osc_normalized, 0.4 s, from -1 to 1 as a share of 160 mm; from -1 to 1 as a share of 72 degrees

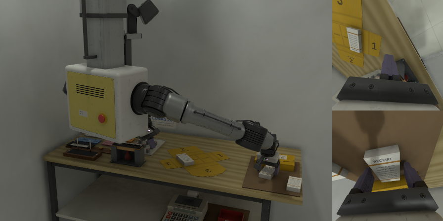R 575 -498 33, 31 2 -95, -6 100 0, 74. L 282 -11 136, 21 -21 -95, -82 50 -29, 0. Base. Camera -979 -1010 772, 78 57 -27, 59 -81 1

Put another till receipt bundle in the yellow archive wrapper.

[0.001, 0.004, -0.031, 0.000, 0.000, 0.000, -0.58, 0.000, 0.000, 0.000, 0.000, 0.000, 0.000, 1.00, 0.000, 0.000, 0.000]
